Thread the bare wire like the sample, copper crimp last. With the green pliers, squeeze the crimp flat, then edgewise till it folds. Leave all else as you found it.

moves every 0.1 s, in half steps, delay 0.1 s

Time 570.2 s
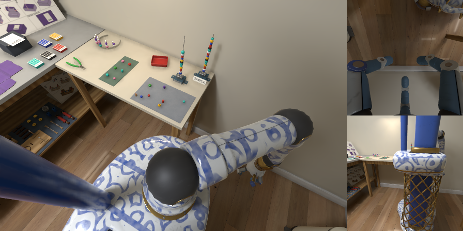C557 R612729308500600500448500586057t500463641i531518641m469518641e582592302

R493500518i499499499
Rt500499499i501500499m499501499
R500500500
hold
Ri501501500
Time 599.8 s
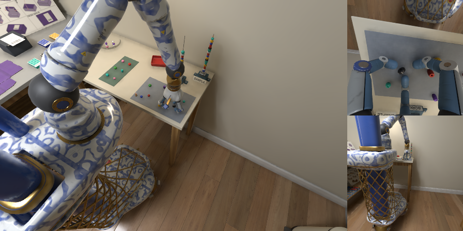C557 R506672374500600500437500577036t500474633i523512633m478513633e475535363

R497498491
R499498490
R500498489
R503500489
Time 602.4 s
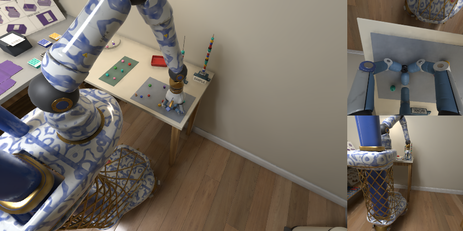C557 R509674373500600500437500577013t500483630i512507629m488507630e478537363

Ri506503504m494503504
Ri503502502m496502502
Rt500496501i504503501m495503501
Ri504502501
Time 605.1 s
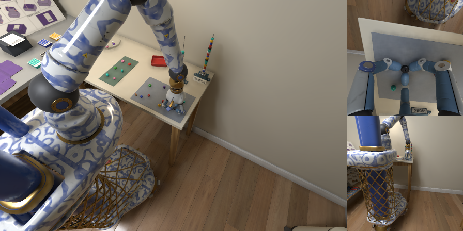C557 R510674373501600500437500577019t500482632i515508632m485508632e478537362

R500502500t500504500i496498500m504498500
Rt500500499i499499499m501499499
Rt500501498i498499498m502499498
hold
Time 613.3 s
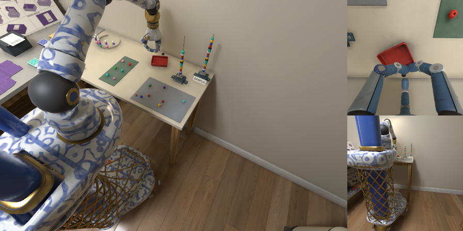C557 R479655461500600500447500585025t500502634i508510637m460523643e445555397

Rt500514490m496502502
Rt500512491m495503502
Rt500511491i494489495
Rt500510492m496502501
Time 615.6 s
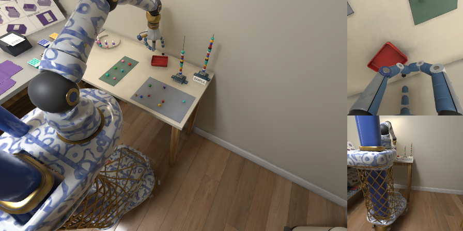C557 R475658468491599505488494599051t500506636i509511638m431540647e447562399

R490508521504536510500
R490506521504536510500
R491508520504534510500
R493508521504534507500
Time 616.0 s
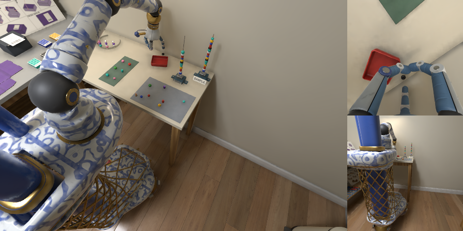C557 R473659472487599510512492599051t500506636i509511638m431540647e448564400

R493506518504530507500t500507494
R493504513503522506500
R497502506501512504500
Rt500507494
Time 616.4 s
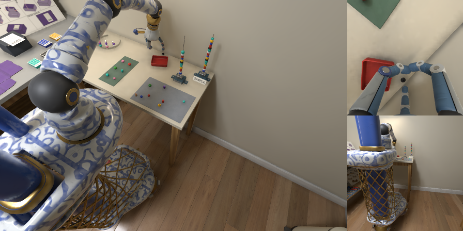C557 R471661476484598515532491594051t500506636i509511638m431540647e448566401

hold
hold
Rt500508493
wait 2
R500508500
R500518500t500507494
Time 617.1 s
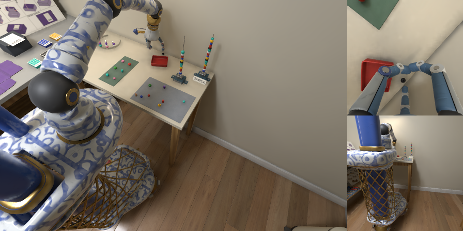C557 R471661476484598515532491594051t500506636i509511638m431540647e448566401

R500520500
R499520499
R499518499
R500514500
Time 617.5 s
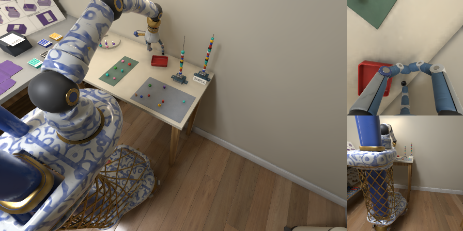C557 R471665476484598515532491594051t500506636i509511638m431540647e448569401

hold
R500502500
hold
hold
hold
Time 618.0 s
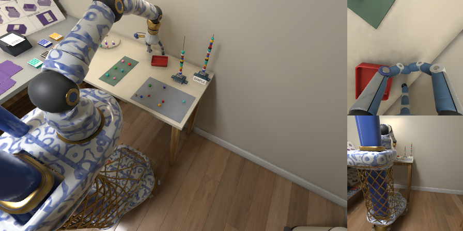C557 R471667476484598515532491594051t500506636i509511638m431540647e448570402

R500502500
R500502500499500499500t500508494
hold
hold
hold
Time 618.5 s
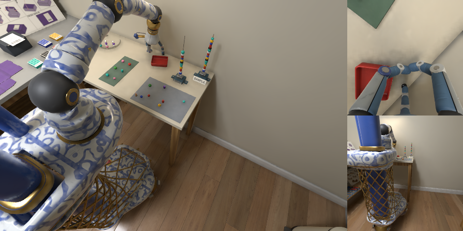C557 R471667476484598514532491594052t500506636i509511638m430540647e448570402

R500502497
R500504497t500506495m500499501
hold
Rm500497501
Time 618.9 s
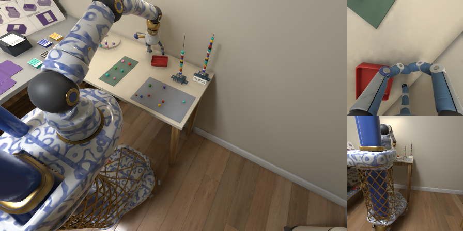C557 R471667476485598514532491594052t500506636i510511638m430541647e448570402

Rt500506495
Rm500496500
Rm500496500
R500502500500502503500m499496499
Rm500495500
R500500500m500496500
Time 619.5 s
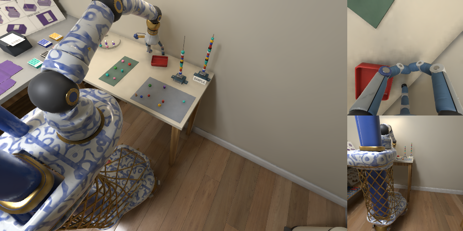C557 R471667476485598515533491594051t500506636i510511638m430539646e448570402

R500498500t500507494m501498501
R494498500m502501501
R490498501m505503502
R491500503t500507494m507504503
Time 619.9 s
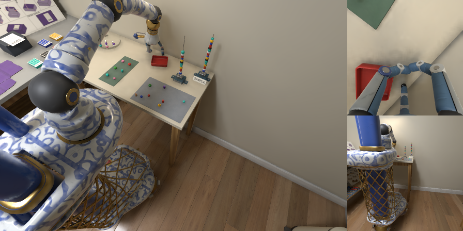C557 R470667476485598515533491594051t500507636i510511638m431539647e448570402

R497502503m506504502
R500504500m500501500
Rm496498499
R500504500t500507494m492495497
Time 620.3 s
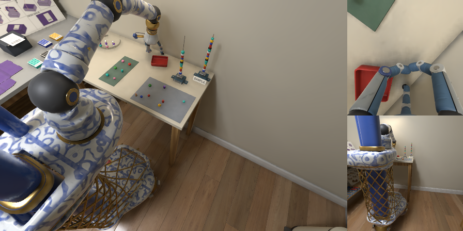C557 R470667476485598515533491594050t500506636i510511638m434543648e447570402

Rt500506495m490494496
Rm490494496
Rm495495498
Rm502498501
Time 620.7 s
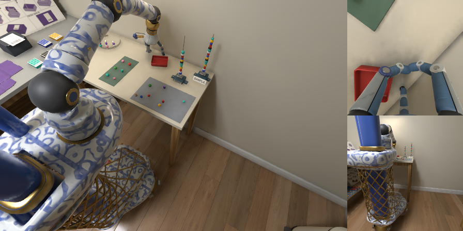C557 R470668477485598515533491594054t500506636i510511638m423537644e447570402

Rm510502504
Rm511506504
R496502499t500507495m510506504
R487502501t500507494m510507503
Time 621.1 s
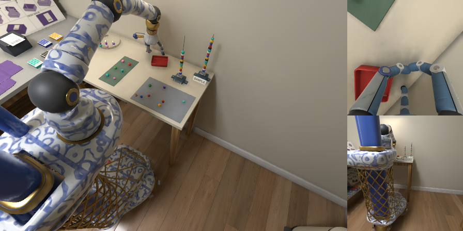C557 R470668476485598515533491594052t500506636i510511638m429541646e447570402

R482502501m510503503
R480502503m507497503
R480502503t500507494m502489502
R479502501m497489500
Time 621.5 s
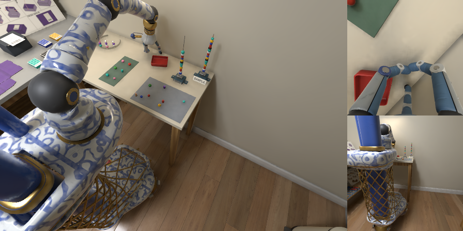C557 R466668477485598515533491594051t500506636i510511638m436545648e445569402

R480502500m493492498
R480504500t500508493m492493497
R480504503m492493497
R482502501t500507495
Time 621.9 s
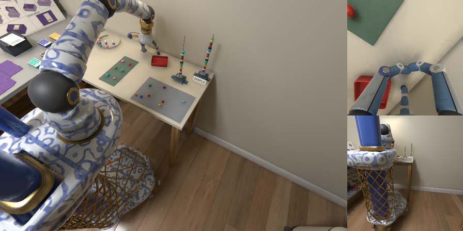C557 R461668477485598515533491594053t500506636i510511638m426537645e442567403

R482502501t500506495m501498502
R482502501m508503504
R486502500m510506504
Rm511506504
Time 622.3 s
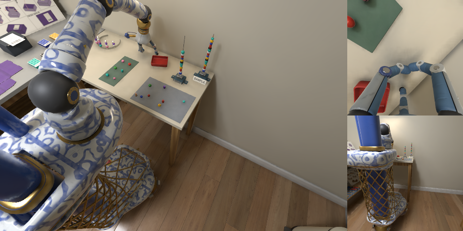C557 R458668477485598515533491594054t500506636i510511638m426540645e440566403

R499502501m513505504
Rm514501504
R500502500m511496503
Rt500507494m501491501
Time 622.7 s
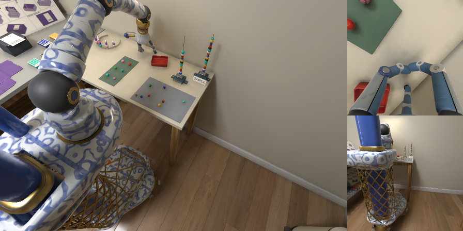C557 R458668477485598515533491594051t500506636i510511638m436547648e440567403

Rm495490499
Rm491493497
Rt500507494m489494496
Rm488495497
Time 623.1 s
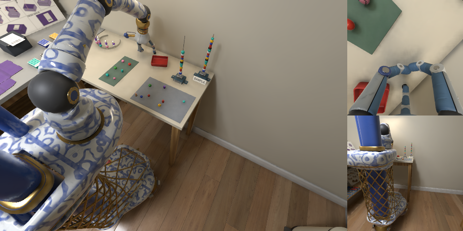C557 R457668478485598515533491594051t500507636i510511638m431540646e440566403

Rm492494499
Rt500508493m501494502
Rm506499504
Rt500507494m510506504
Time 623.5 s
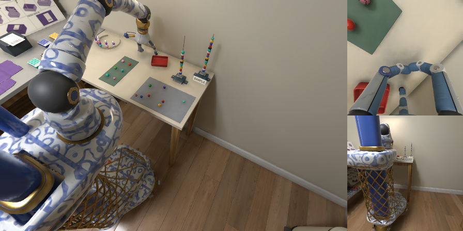C557 R458668477485598515533491594055t500506636i510511638m423536644e440566403

Rt500506495m511506504
R494502500m515504504
R484502496m516502504
R479502493m512498503e483492500
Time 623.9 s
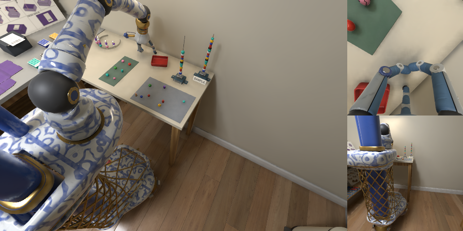C557 R456668477485598515533491594051t500506636i510511638m435546647e439565403

R476502493m504493502
R476502493m495490500
R476502490m492492498
R475502488t500507494m489494496
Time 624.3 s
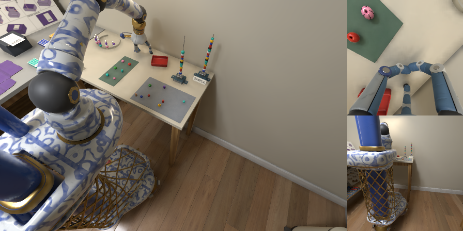C557 R452668476485598515533490594050t500506636i510511638m435542648e436563402

R477502488m489494495
R479502487m491494497
R479500487t500507494m496497500
R479500487m506500504
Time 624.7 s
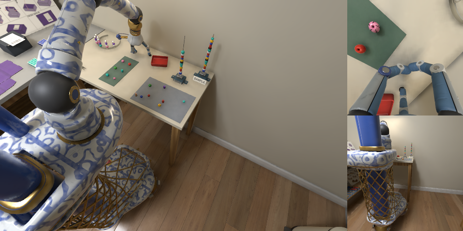C557 R446668472485598515533491594056t500507636i510511638m421536643e433559401

R480500486m510506504
R482500484t500508493m510506504
R482500484m512505504
R483500486m513503504
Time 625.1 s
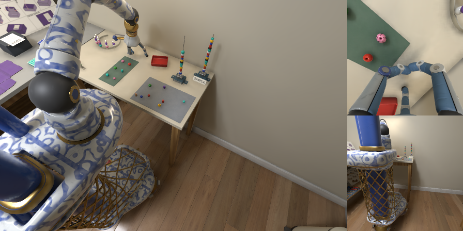C557 R442668469485598515533491594054t500507636i510511638m430544646e431556400

R485502487t500507494m513498504
R489496491t500506495m506493503
R496486496m497489500
R499478499m490493497
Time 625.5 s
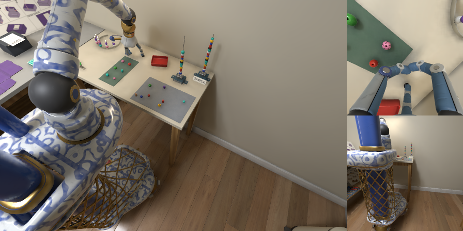C557 R440667467485598515533491594047t500506636i510511638m439542649e429554399

R501476499m490496497
R500476500m495502498
R500478500t500507494
R500484500m501503500
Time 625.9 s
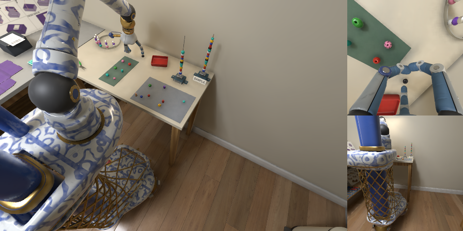C557 R440661467484598515533491594051t500506636i510511638m430538647e429550397

hold
Rt500507494m500501500
hold
hold
R506500503500494497500t500494497i506498494m503499500
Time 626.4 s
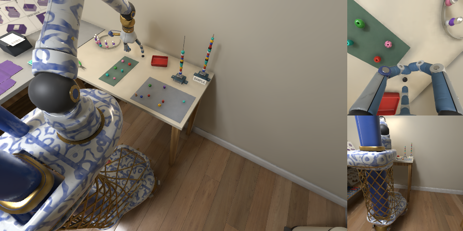C557 R440661467484598514533491594052t500506636i510511638m430540647e429550397

R511500503499486496500t500475497i507499494m508496500
R516502504499480496500t500475497m510494500
R520504506497478494500m510494499
R523504506496476493500t500494500i501500500m509494500
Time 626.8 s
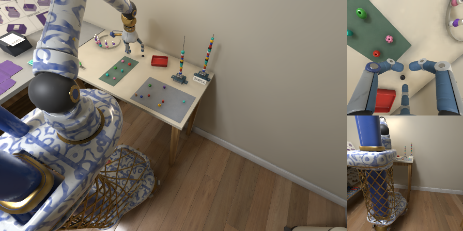C557 R443661468486598511520492598054t500483632i516510632m441534647e430552398

R521502507499474493500m510494500
R520504506499474493500m511494500
R520504506496474493500m510494500
R521502507496476493500t500497500m510494500
